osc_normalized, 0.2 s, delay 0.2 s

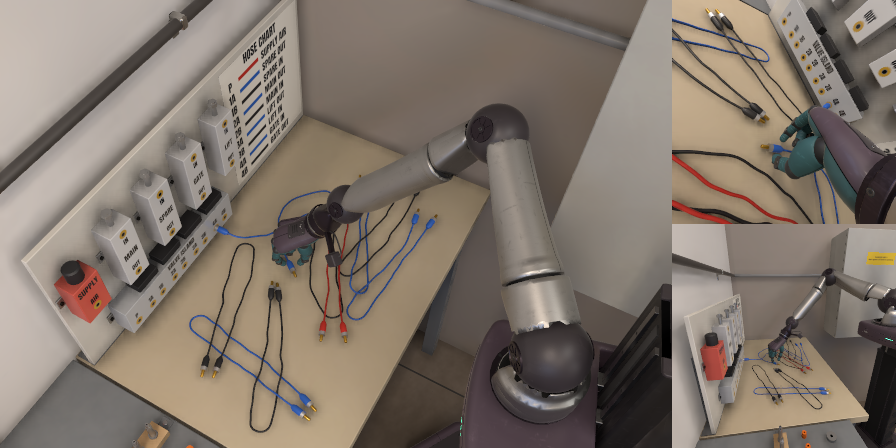R 560 -258 31, 5 -10 -99, 95 32 2, 12, tips 15 28 124, 15 66 126, 7 44 74, -10 40 66, -21 39 60. Base. Camera 245 507 1280, 16 -57 -80, -96 -27 0

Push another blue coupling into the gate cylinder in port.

[0.000, -0.004, -0.004, 0.211, 0.066, -0.019, 0.76, 0.000, 0.000, 0.000, 0.000, 0.000, 0.000, 0.000, 0.000, 0.000, 0.000, 0.000, 0.000, 0.000, 0.000, 0.000, 0.000, 0.000, 0.000]
